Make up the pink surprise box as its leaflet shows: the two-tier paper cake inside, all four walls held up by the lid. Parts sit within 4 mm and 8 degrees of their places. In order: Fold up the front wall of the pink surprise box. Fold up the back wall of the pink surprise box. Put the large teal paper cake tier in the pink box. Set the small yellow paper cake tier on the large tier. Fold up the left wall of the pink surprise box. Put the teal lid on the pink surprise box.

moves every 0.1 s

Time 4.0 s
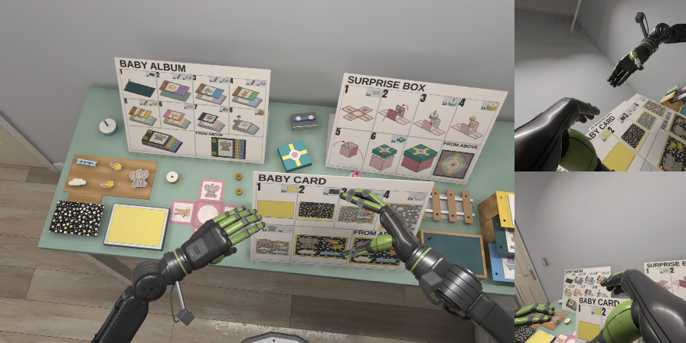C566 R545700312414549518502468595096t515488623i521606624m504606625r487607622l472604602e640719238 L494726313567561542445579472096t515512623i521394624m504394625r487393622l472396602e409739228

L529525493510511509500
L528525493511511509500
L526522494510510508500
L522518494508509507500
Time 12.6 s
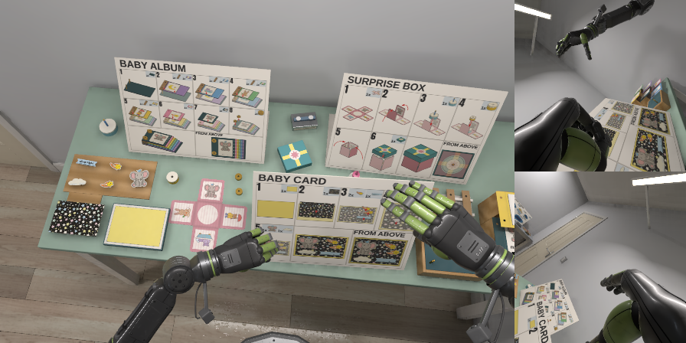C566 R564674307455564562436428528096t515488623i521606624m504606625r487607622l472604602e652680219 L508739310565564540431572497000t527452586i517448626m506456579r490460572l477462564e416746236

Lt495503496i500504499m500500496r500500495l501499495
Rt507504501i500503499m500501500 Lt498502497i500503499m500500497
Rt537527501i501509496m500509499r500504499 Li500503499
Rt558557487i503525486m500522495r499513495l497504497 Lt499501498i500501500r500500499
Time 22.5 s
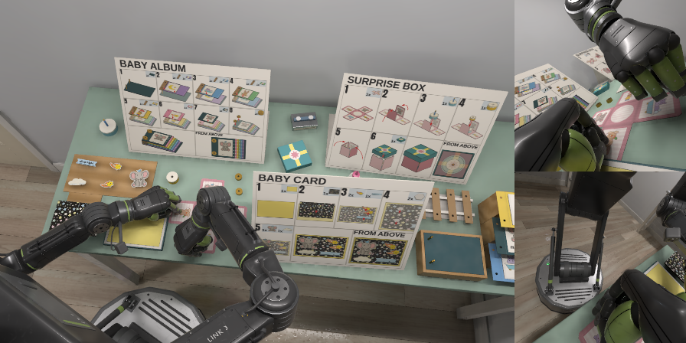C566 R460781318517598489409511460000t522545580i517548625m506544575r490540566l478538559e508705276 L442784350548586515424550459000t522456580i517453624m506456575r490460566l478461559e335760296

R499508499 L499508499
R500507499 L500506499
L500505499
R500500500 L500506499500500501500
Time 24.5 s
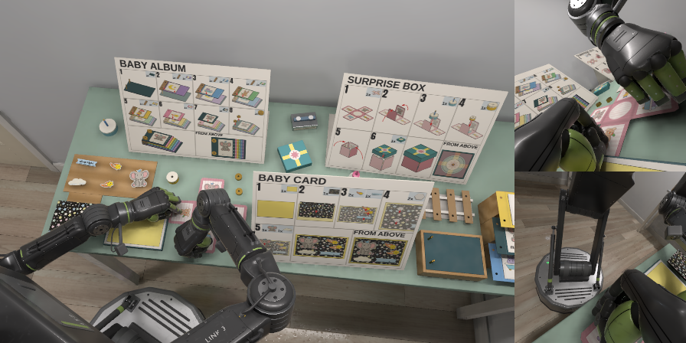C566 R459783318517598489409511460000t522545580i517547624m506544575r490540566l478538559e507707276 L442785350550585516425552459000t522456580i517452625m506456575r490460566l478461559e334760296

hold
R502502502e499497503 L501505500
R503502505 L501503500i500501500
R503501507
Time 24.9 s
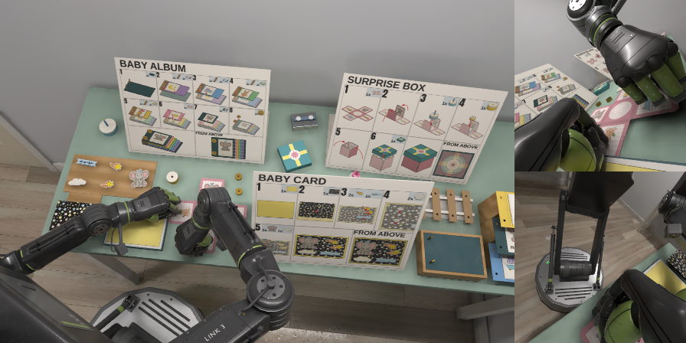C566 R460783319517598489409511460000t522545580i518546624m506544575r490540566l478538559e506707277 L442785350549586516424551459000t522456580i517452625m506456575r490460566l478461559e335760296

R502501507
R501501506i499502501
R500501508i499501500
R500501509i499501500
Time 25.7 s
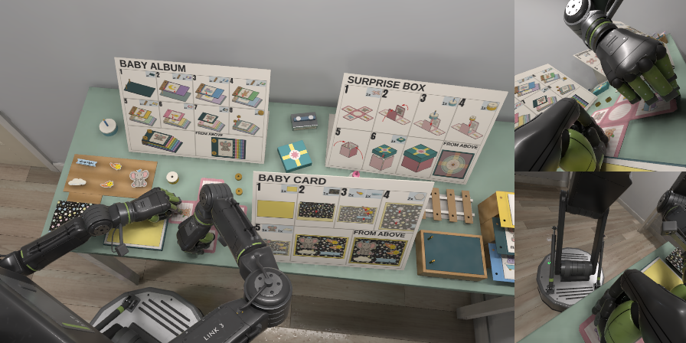C566 R461783320518598487409511459000t522544580i518549625m506544575r490540566l478538559e505707279 L442785350549586516424551459000t522456580i517452625m506456575r490460566l478461559e335760296

R498487513i499497498
R498482517
R499479517i500498499
R500478519i500498499 Lt499500500
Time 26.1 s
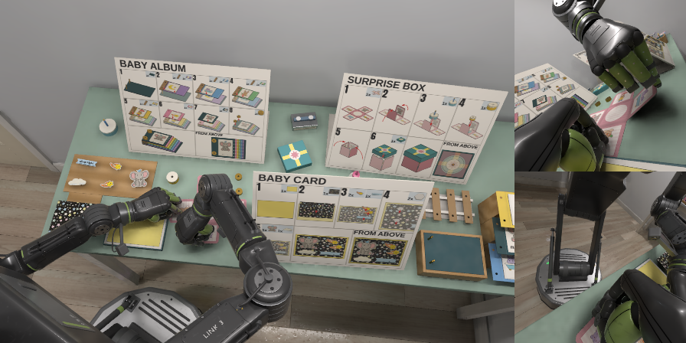C566 R461775324517598488409511459000t521544580i518545623m506544575r490540566l478538559e505704280 L442785350549586516424551459000t522456580i517453624m506456575r490460566l478461559e335760296

R500478524
R501482527
R502487528e487491517
R503492528i499502500
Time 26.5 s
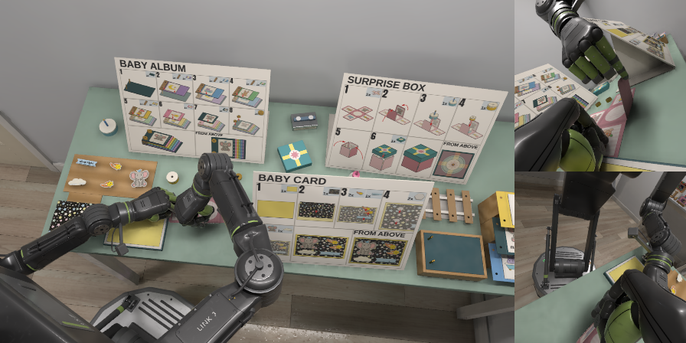C566 R461767335517598489409512459000t521543581i518543623m506544575r490540566l478538559e501699286 L442785350549586516424551459000t521456580i517453624m506456575r490460566l478461559e335760296

R503495527i499502501
R503496527
R502500526
R501507521i500502501 Li499499500
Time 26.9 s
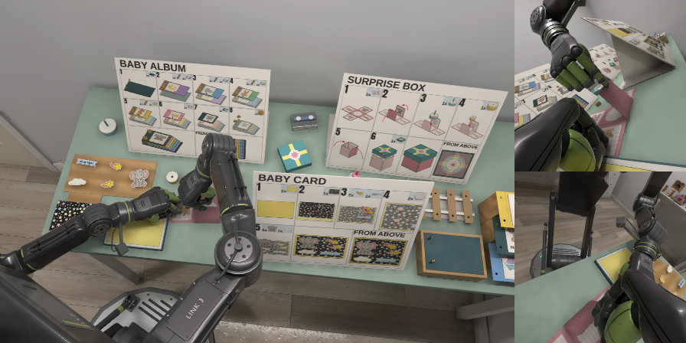C566 R463767347517598489409511460000t522544580i518546624m506544575r490540566l478538559e491700295 L442785350549586516424551459000t521456580i517453624m506456575r490460566l478461559e335761296

R501512517i500502501 Li499499500
R501515511 Li499498501
R501517506
R501517503 Li499497501
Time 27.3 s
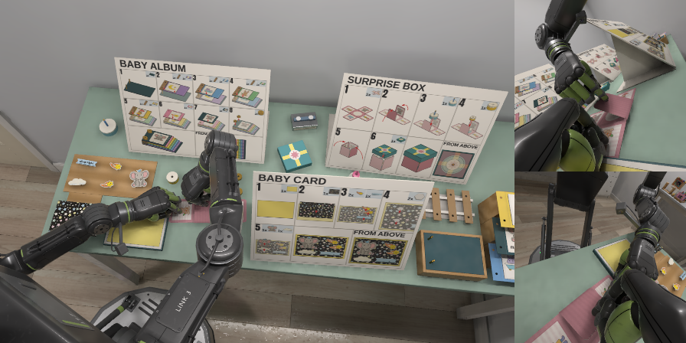C566 R463774351517598489409511460000t522544580i518547624m506544575r490540566l478538559e482704300 L442785350549585516424551459000t521456580i517453624m506456575r490460566l478461559e335760296

R501515501
R500513500
R500511499
R500509499
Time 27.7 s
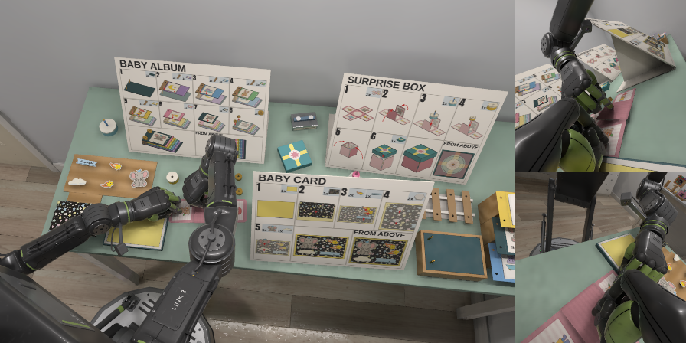C566 R463780352517598489409511460000t522544580i518547624m506544575r490540566l478538559e478707301 L442785350549585516424551459000t521456580i517452625m506456575r490460566l478461559e335760296

R500507499
Ri499502501
hold
hold
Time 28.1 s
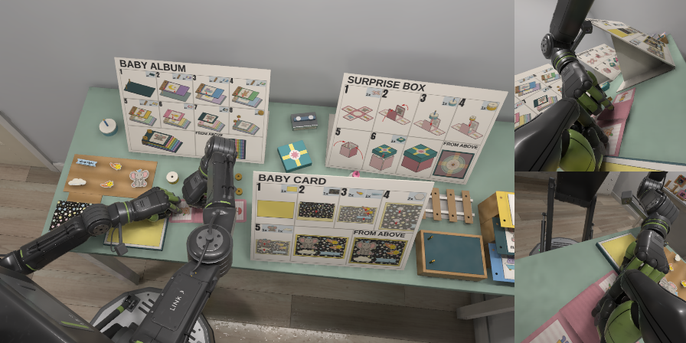C566 R462781351517598489409511459000t522544580i518545623m506544575r490540566l478538559e477708301 L442785350549586516424551459000t521456580i517451625m506456575r490460566l478461559e335760296

R502504500i499504501
Ri499505502 Li500501500
Ri499502501
hold
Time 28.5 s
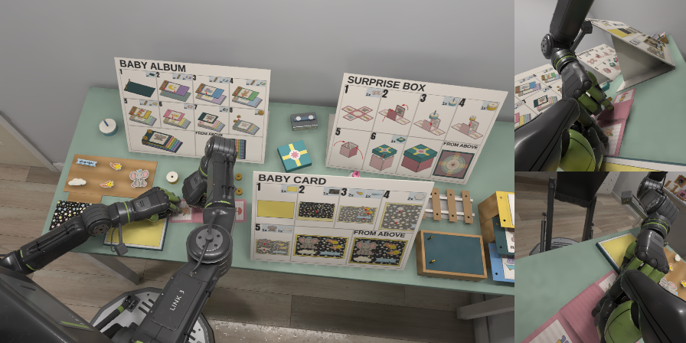C566 R462781352517598489409511459000t522544580i518545623m506544575r490540566l478538559e477708301 L442785350549585516424551459000t521456580i517451625m506456575r490460566l478461559e335760296

Ri499504501
Ri499506502
hold
Li500501500
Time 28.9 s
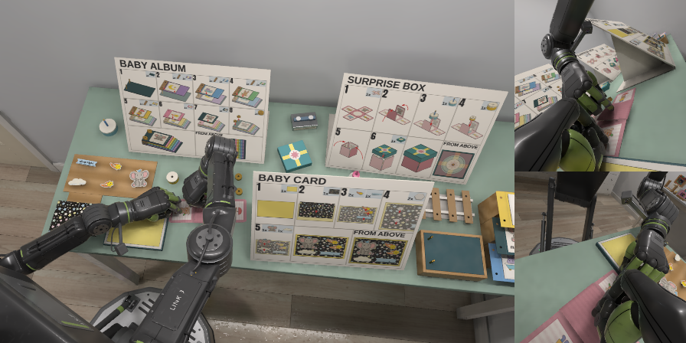C566 R463781352517598489409511459000t522544580i518545624m506544575r490540566l478538559e477708301 L442785350549585516424551459000t521456580i517452625m506456575r490460566l478461559e335760296

Ri499507502
Ri498508502
hold
Ri498508502
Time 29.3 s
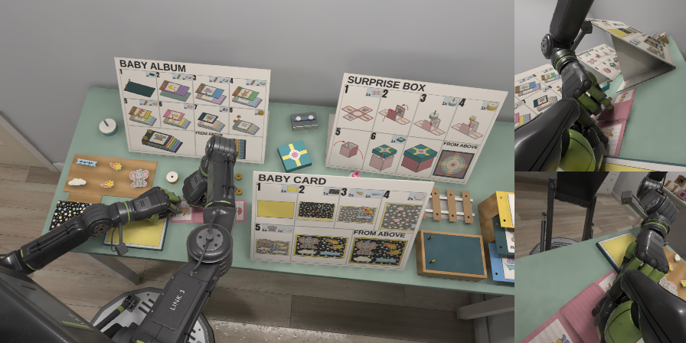C566 R463781352517598489409511459000t522544580i518546624m506544575r490540566l478538559e477708301 L442785350549585516424551459000t521456580i517453624m506456575r490460566l478461559e335760296

hold
hold
hold
hold
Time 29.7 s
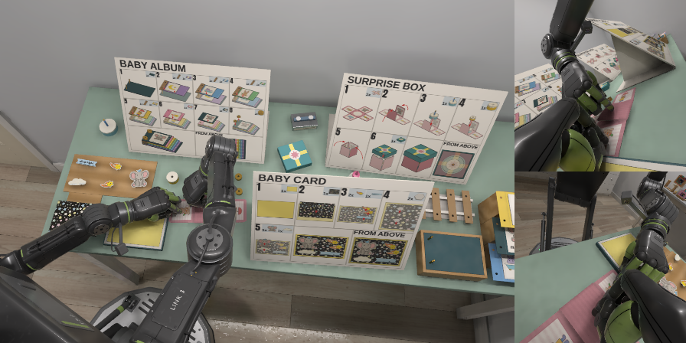C566 R463781352517598489409511459000t522544580i517546624m506544575r490540566l478538559e477708301 L442785350549585516424551459000t521456580i517453624m506456575r490460566l478461559e335760296

Ri498509503
hold
Ri498510503
R502505499i498508502
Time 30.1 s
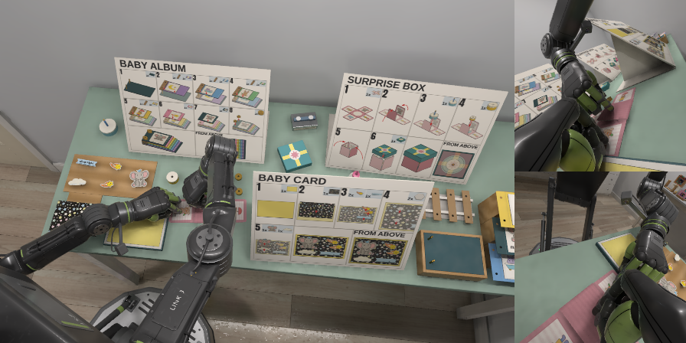C566 R463780352517598489409511459000t522544580i517548624m506544575r490540566l478538559e477708301 L442785350549585516424551459000t521456580i517453624m506456575r490460566l478461559e335760296

hold
Ri498508502
Ri498509503
Ri498510503
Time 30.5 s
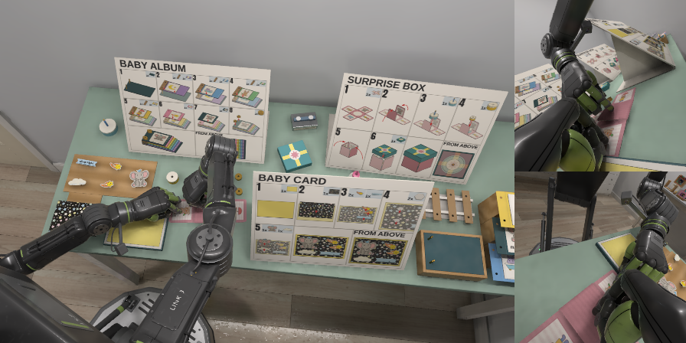C566 R463780352517598489409511459000t522544580i517548625m506544575r490540566l478538559e477708301 L442785350549586516424551459000t521456580i517452624m506456575r490460566l478461559e335760296

Li500499500
Ri499507502
R501504499i498508502
R501496499
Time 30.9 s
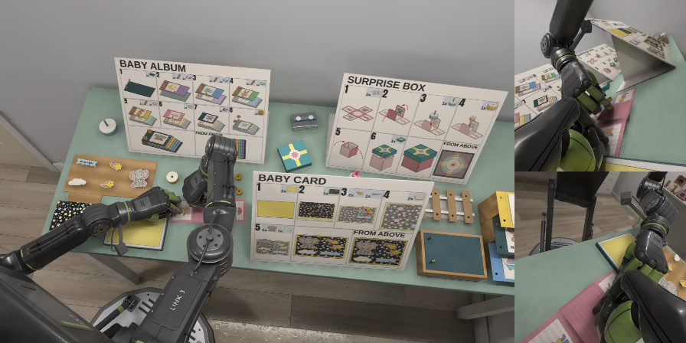C566 R463780352517598489409512459000t522544580i517550625m506544575r490540566l478538559e477708301 L442785350549586516424551459000t521456580i517453624m506456575r490460566l478461559e335760296

R501485499
R501470499i500499500e517481498
R500461499 Li499498500
R500459498i501494498 L499503498
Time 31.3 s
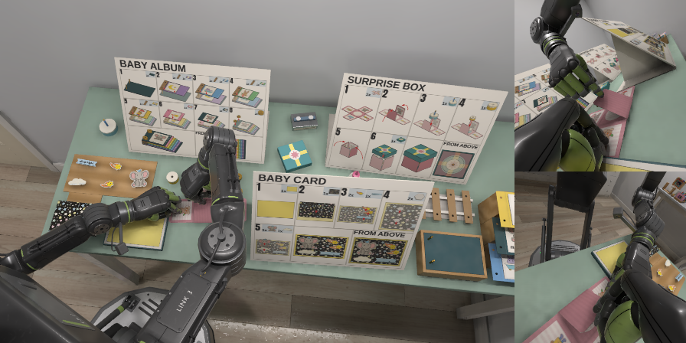C566 R463767352517598490409512459000t522544580i516552626m506544575r490540566l478538559e483701300 L442785350549586516424551459000t521456580i517454624m506456575r490460566l478461559e335760296

R500460499500501500500 L500502498
R500465500500507500500 L500501491i499498500
R500470499501514500500i500498500 L500501481
R500472499502518500500i500498500e520485489 L500501475i499498500
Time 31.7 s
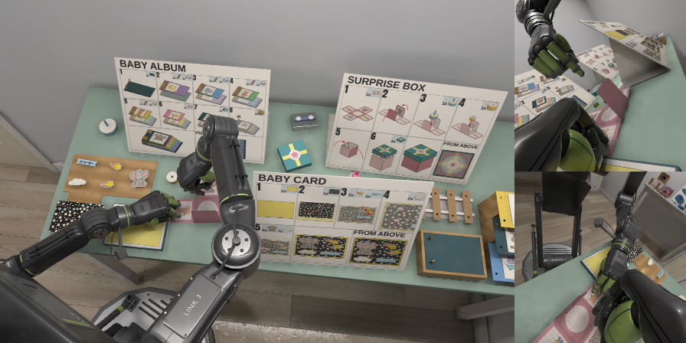C566 R463753352516598488405513473000t522544580i517548625m506544575r490540566l478538559e490694297 L442785346549586516424551459000t521456580i517453624m506456575r490460566l478461559e335761293

R500471501503519500500i500499500e519483487 L500501474i499497500
R499473503502519500500e514484490 L501501474
R498476507502519500500e510487492 L500501475
R497488512502519500500 L500499475
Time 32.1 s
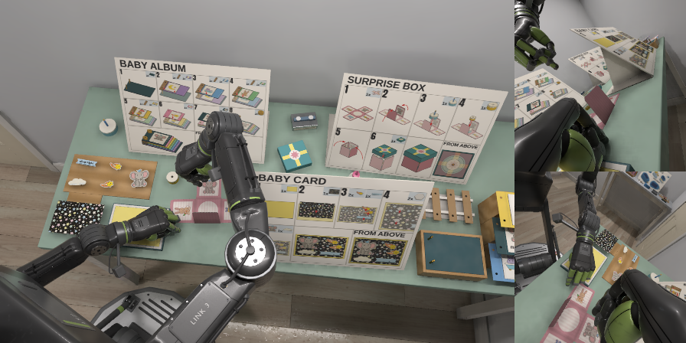C566 R462742355513598487401514502000t522544580i517548624m506544575r490540566l478538559e497687292 L442785335549586516424550459000t521456580i517453624m506456575r490460566l478461559e335760282

R497502515503519499500 L500499475
R498516512503519499500 L500500483
R499523507503518500500 L500501494
R499527503502518500500
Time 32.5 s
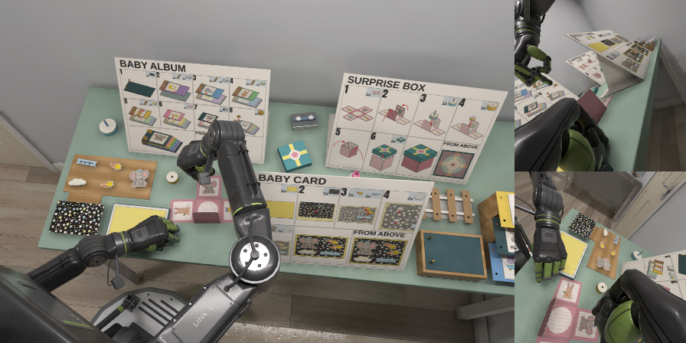C566 R462750359510599487406514530000t522544580i517548624m506544575r490540566l478538559e499689290 L443786329549586516424551459000t521456580i517453624m506456575r490460566l478461559e335759276

R500527502502519499500 Li499496501
R499526501503519499500e509508490 L500500499
R500526500503518499500e508508490 Li499495501
R500527499503518500500e507508491 Li499494501
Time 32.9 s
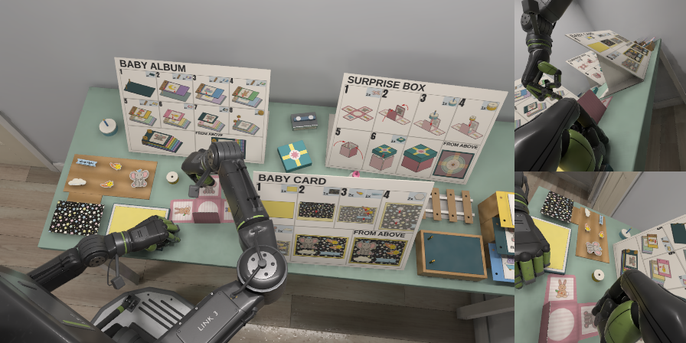C566 R461762360508599487418514556000t522544580i517548624m506544575r490540566l478538559e502694286 L443786329549586516424550459000t521456580i517453624m506456575r490460566l478461559e335759276

R500527499503518500500 Li499494501
R499526499503515499500 Li499493501
R499523499502511499500
R500514499501506500500 Li499493501
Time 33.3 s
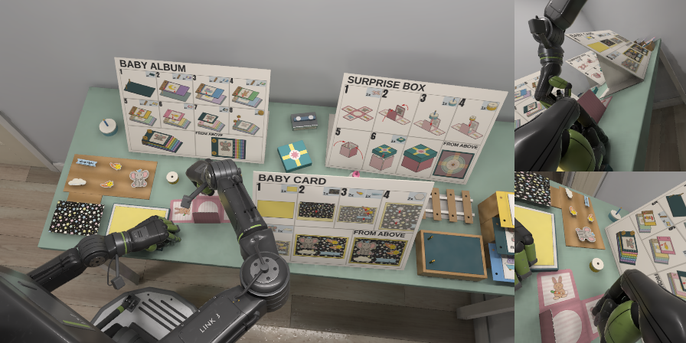C566 R461773360506599489432512572000t522544580i517548624m506544575r490540566l478538559e504697284 L443786329549586515424550459000t521456580i517451625m506456575r490460566l478461559e335759276

R500505499
R500500499 Li499494501
R499499499500500500500 Li499494501
L499498500
L499489502500499500500i499494501
